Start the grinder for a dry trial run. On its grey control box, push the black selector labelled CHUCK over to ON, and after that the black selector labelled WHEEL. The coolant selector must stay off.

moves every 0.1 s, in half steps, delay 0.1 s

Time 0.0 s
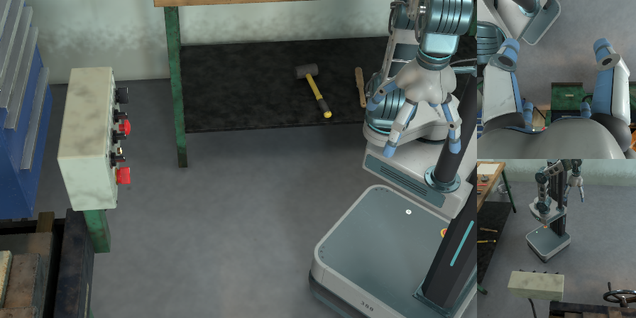C547 R590711468500600500436500423160t500407658i593500658m500593658r407500658e598683529

hold
R484504502498502501500
R460512507498506501500
R433518512494510502500
R413524516490514503500
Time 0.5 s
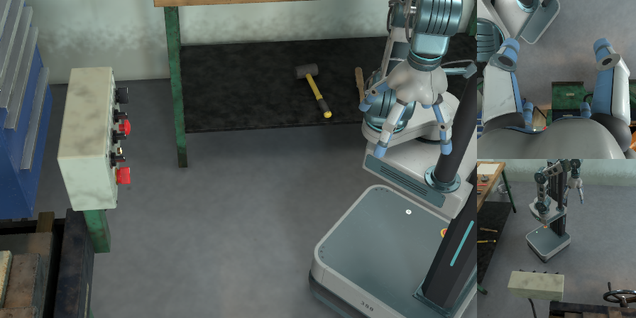C547 R584713468500600499434499425160t500407658i593500658m500593658r407500658e597683530

R403528519487516506500
R399530518485516506500
R401528517486516508500
R401528517484516511500
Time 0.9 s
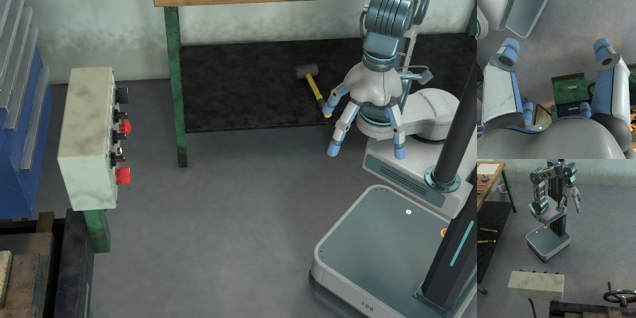C547 R564719471496599490426491433160t500407658i593500658m500593658r407500658e594683537

R401530517485516513500
R400530520483516515500
R399528518484516517500
R400528520484516519500
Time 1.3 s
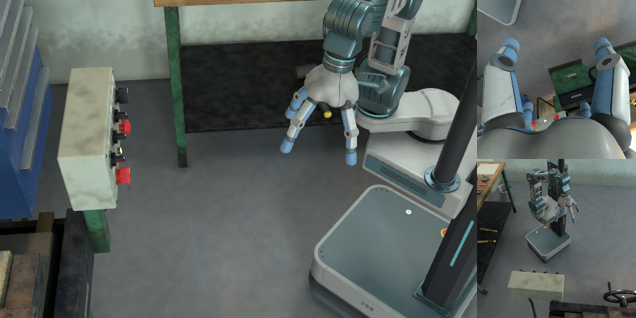C547 R543725474486597480420477444160t500407658i593500658m500593658r407500658e591683543

R401530517485516521500
R401530517486516523500
R401528517486518525500
R400530515489518526500
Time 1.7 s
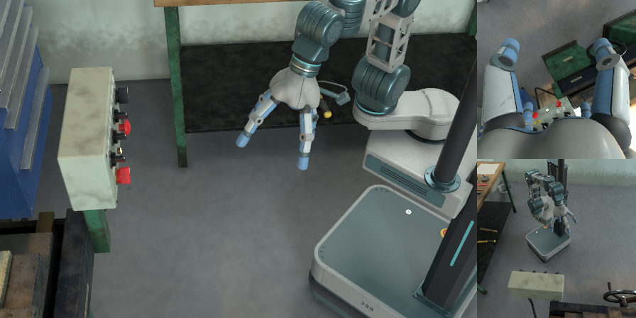C547 R518732477468591472419459458160t500407658i593500658m500593658r407500658e590683546

R401530517489518528500
R403530517492518529500
R404530514494518531500
R404530512495518533500
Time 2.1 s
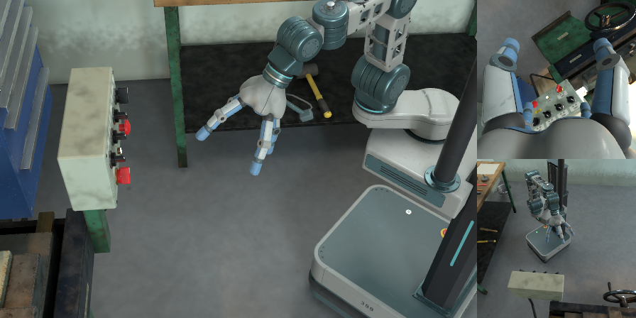C547 R497738480448581472424441472160t500407658i593500658m500593658r407500658e586684544

R408528513496518530500
R416526513497518528500
R432522509499514525500
R450516506502510520500
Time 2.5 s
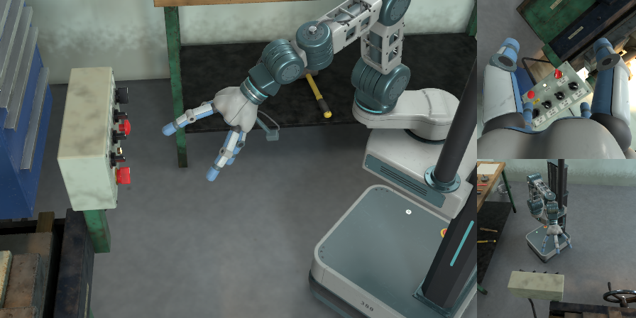C547 R478744483430568478434427482160t500407657i593500658m500593658r407500658e580686539

R471508502501506512500
hold
R499500498499502502500
hold
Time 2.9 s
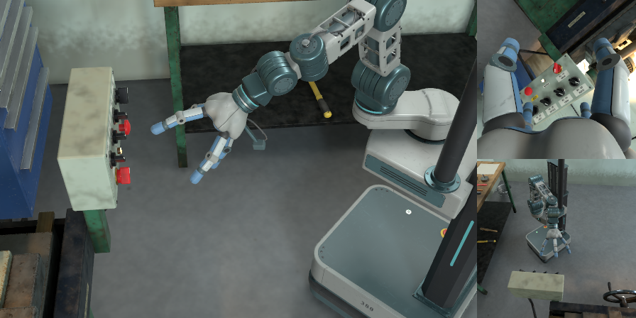C547 R475745483426565480438424483160t500407658i593500658m500593658r407500658e579686537

hold
R500500500t500508504i496500502m500496502r504500502
Rt500540511i480500508m500480508r520500508
Rt500574507i455500511m500455511r545500511
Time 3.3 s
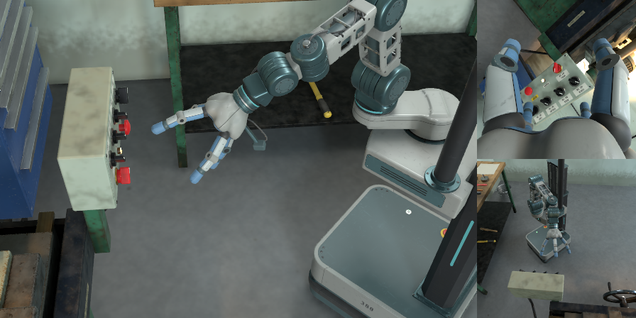C547 R475745483426564480438423484160t500412660i591500659m500591659r409500659e579686537

Rt500596488i444500508m500444508r556500508
Rt500582474i450500502m500450502r550500502
Rt500547477i470500499m500470499r530500499
Rt500517489i494500500m500494500r506500500
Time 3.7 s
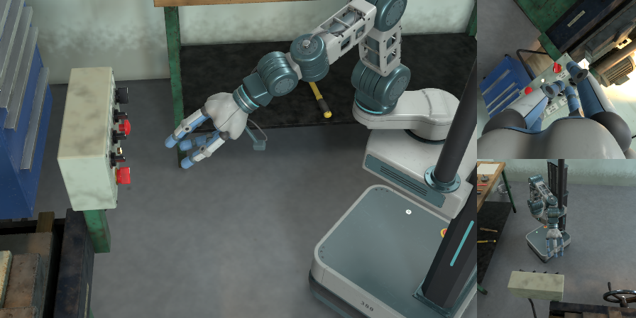C547 R475745483426564480438423484000t500521648i530500668m500532668r470500668e579686537

Ri499500500m500497499r501500500
Rt500499500i495500493m500486492r505500493
Rt500489505i491500477m500484477r509500477
Rt500480510i491500462m500489461r509500462
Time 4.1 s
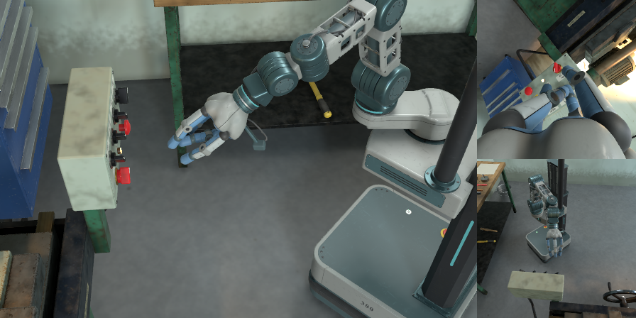C547 R475745483426564480438423484000t500520648i523500661m500529663r477500661e579686537

Rt500483508i497500466m500493462r503500466
Rt500488505i502500477m500492471r498500477
Rt500493502i503500492m500501491r497500492
Ri503500496m500501496r497500496
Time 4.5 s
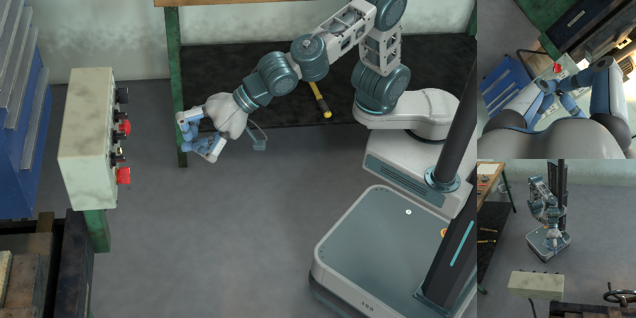C547 R475745483426564480438423484000t500504656i520500628m500521628r480500628e579686537

Rt500497502i501500497m500500497r499500497
R482500486500502500500
R455500467500506500500t500501500
R437502453
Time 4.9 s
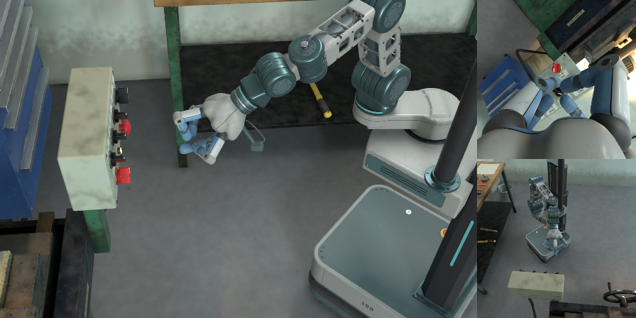C547 R472744481426564481438423485003t500499658i521500625m500521625r479500625e578687535

R434502456
R433498467
R434500473
R436500478501500502500
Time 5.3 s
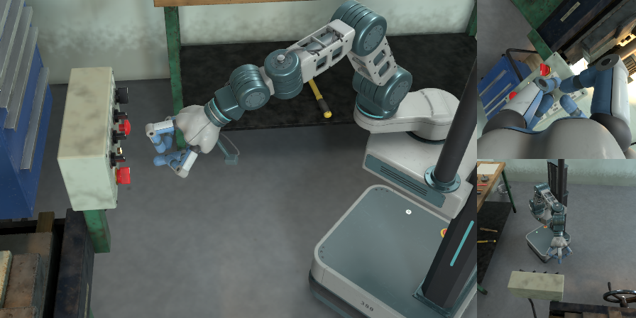C547 R458745472426565483437424485002t500500658i521500625m500521624r479500625e567693524

R437498484
R442498491
R451500495
R463498500
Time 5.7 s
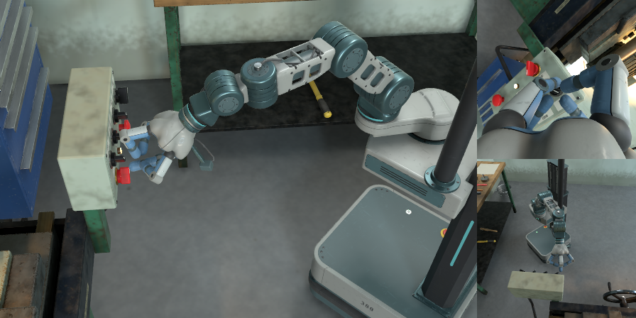C547 R445745469426565483437424485002t500500658i521500625m500521624r479500625e557702516

R472494504
R481490507
R493484510
R499482513
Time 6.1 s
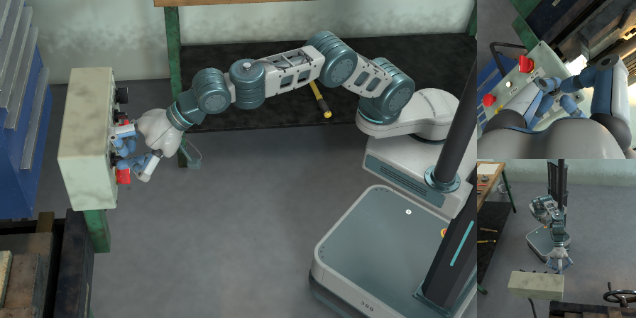C547 R440744470426565483437424485003t500499658i521500625m500521624r479500625e552707514

R499480517
R497482519t500504498
R498482523t500505497
R500488521t500505497
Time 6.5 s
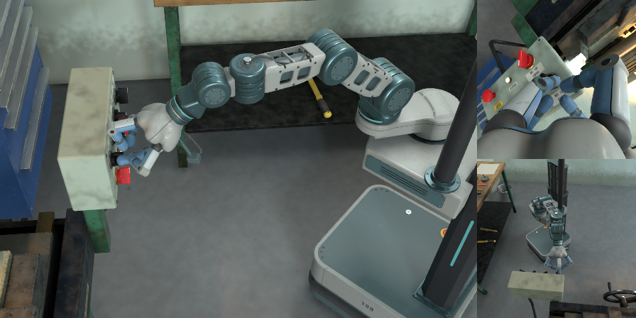C547 R440740472425564483438423485002t500500658i521500625m500521624r479500625e552706516

R500496515
R500498506t500500501
hold
Rt500498501
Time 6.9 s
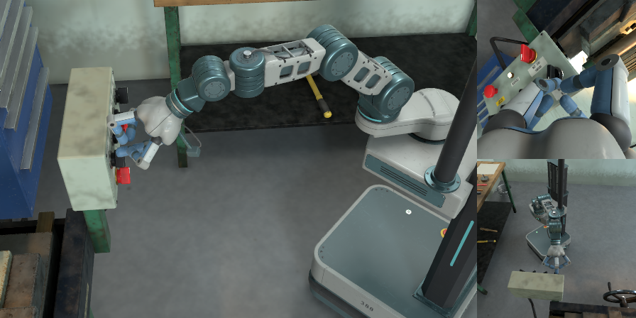C547 R440740474425564483438423485000t500502657i521500625m500521624r479500625e552705517

hold
Rt500498501
Rt500497501
R502502501
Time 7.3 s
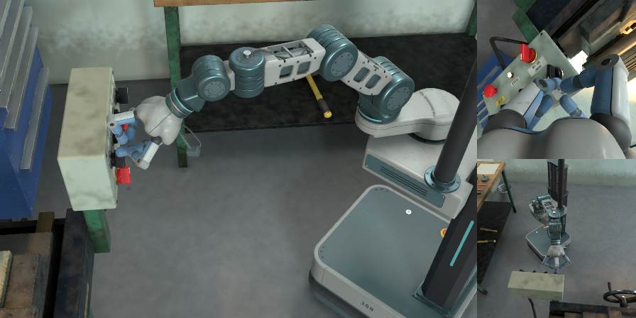C547 R440740474425564483438423485000t500502657i521500625m500521624r479500625e552705517

R518502503
R531502506499502498500
R534506519t500496502
R526514534
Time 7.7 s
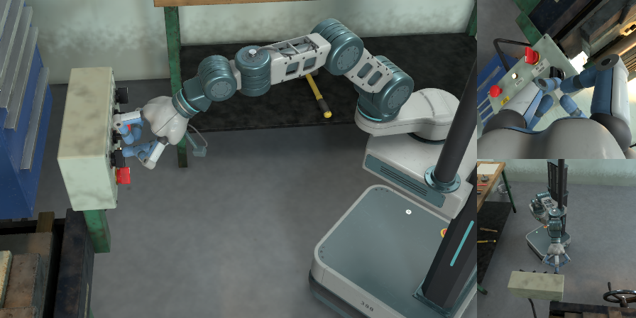C547 R444740475425564483437423486002t500500657i521500625m500521624r479500625e555702519

R510522551t500500501
R494526560t500502500
R476518542t500502499
R468506519
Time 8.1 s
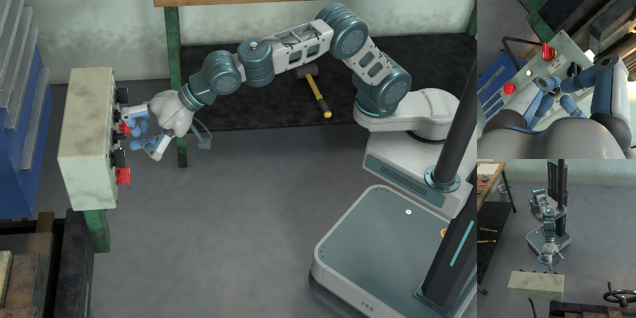C547 R445745486425565484437424486003t500499658i521500625m500521624r479500625e558698527

R471498502
R478496502
R488488508
R495484512
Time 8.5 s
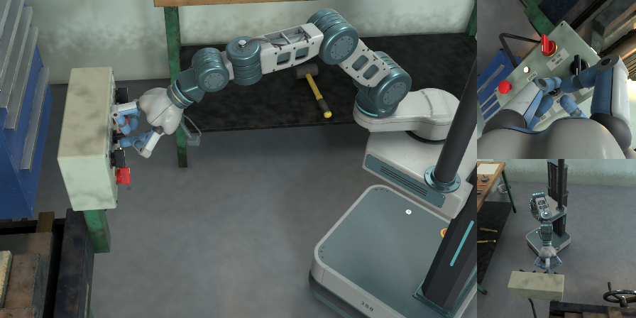C547 R439744487426565483437424486002t500500658i521500625m500521624r479500625e553701527

R498480515
R499480519
R498480523t500505498
R499482525t500506497
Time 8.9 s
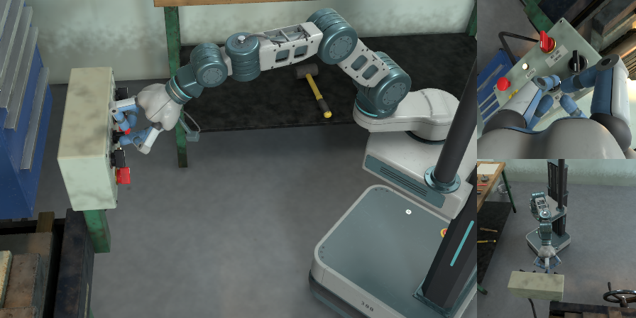C547 R439741489426565483437424485005t500497659i521500625m500521624r479500625e553701528

R498490523t500506497
R499498513t500502499
R500500506
Rt500498501
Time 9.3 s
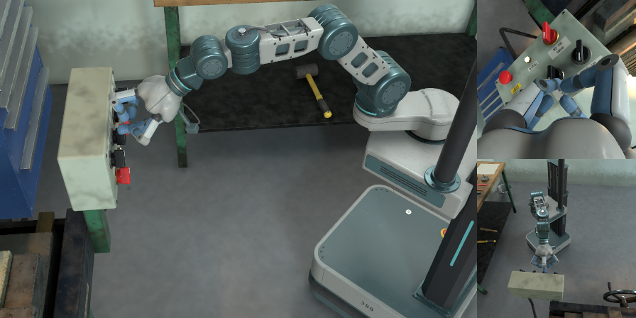C547 R438740492426565483437424486000t500503656i521500625m500521624r479500625e553700530

Rt500497501
Rt500497502
Rt500496502
hold
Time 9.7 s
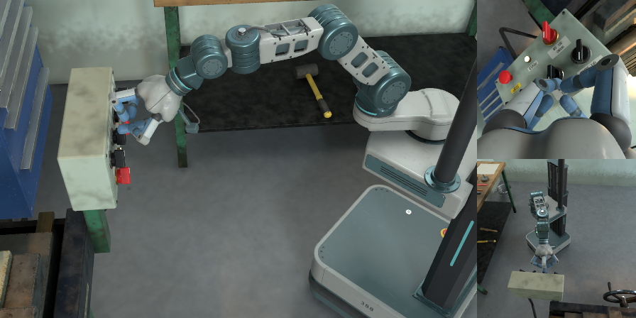C547 R438740492426565483437424486000t500502656i521500625m500521624r479500625e553700530

R507502504t500496502
R526500505t500495502
R552500506501500502500t500495503
R577500510
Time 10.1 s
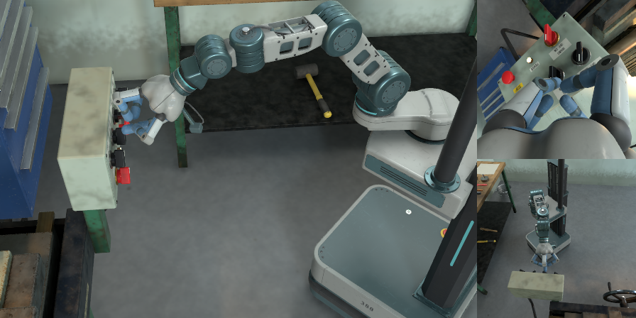C547 R442740492425564483437423486002t500500657i521500625m500521624r479500625e556698531

R595500507500500500500t500500501
R603500505t500502499
R597500504t500503498
R580500505
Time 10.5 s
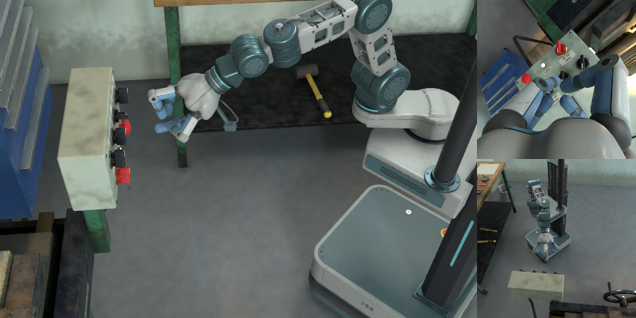C547 R462740494425563483438423486003t500499659i521500625m500521624r479500625e571689538

R556500501
R529500498
R508500498
hold
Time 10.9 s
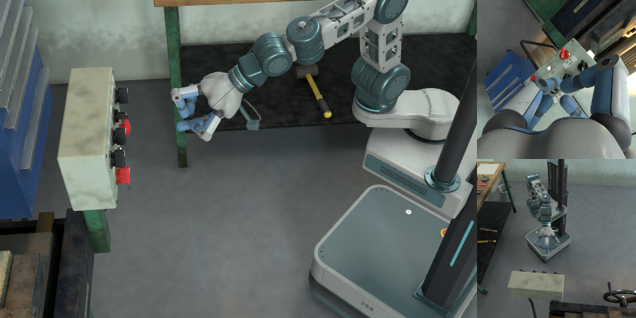C547 R471740495425564483438423486002t500500657i521500625m500521624r479500625e581685542

hold
hold
Rt500492504i503500507m500503507r497500507
R500500500t500468509i520500524m500520524r480500524
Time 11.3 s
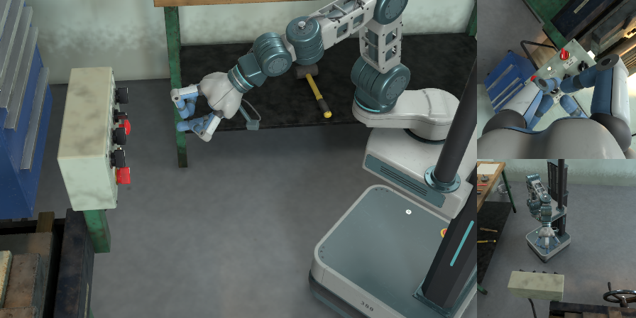C547 R471740495425564483438423486002t500500657i521500625m500521625r479500625e580685542

Rt500437508i548500534m500548534r452500534
Rt500423498i564500525m500564525r436500525
Ri549500511m500549511r451500511
Rt500468491i526500500m500526500r474500500
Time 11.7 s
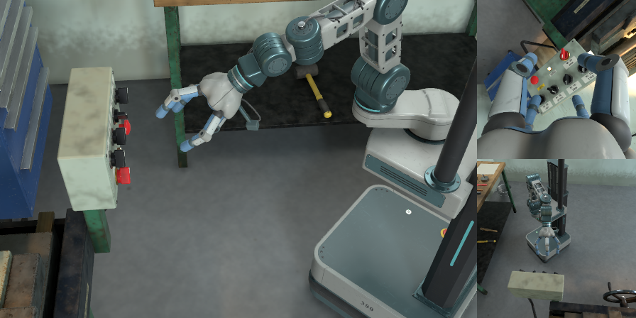C547 R471740495425564483437423486127t500427665i573500660m500574660r426500660e580685542

Ri513500497m500513497r487500497
Rt500494497m500507498
hold
hold
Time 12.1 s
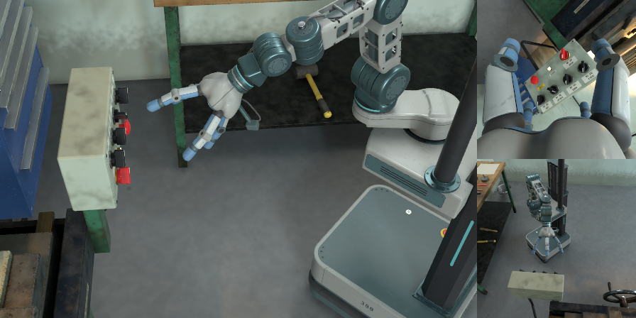C547 R471740495425564483438423486160t500407658i593500658m500593658r407500658e580685542

hold
hold
hold
hold
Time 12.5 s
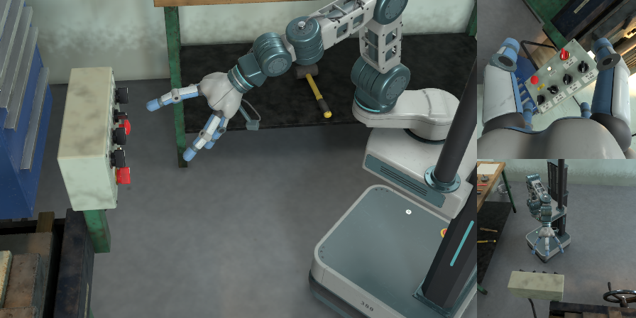C547 R471740495425564483438423486160t500407658i593500657m500593657r407500657e580685542

hold
hold
hold
hold
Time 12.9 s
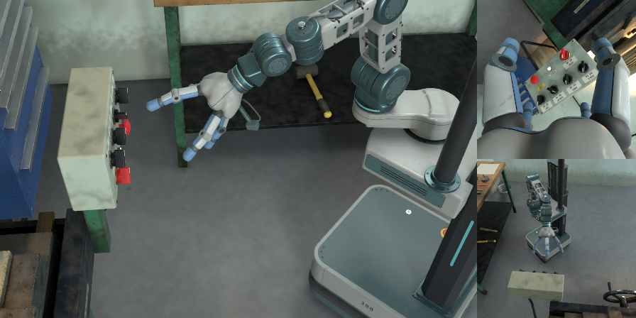C547 R471740495425564483438423486160t500407658i593500657m500593657r407500657e580685542

hold
hold
hold
hold
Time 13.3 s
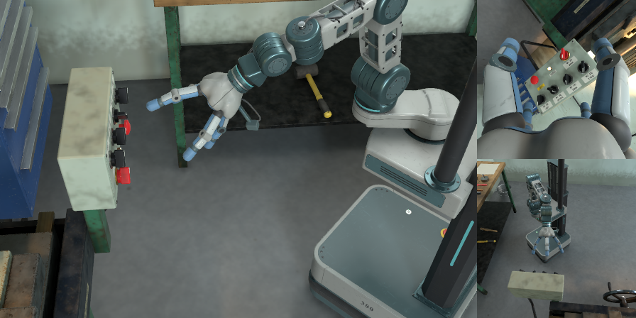C547 R471740495425564483438423486160t500407658i593500657m500593657r407500657e580685542

hold
hold
hold
hold
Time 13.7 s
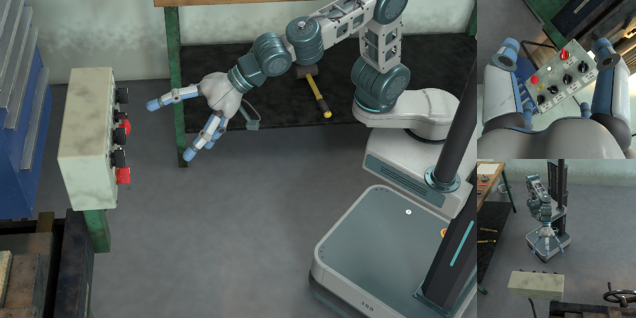C547 R471740495425564483438423486160t500407658i593500657m500593657r407500657e580685542

done
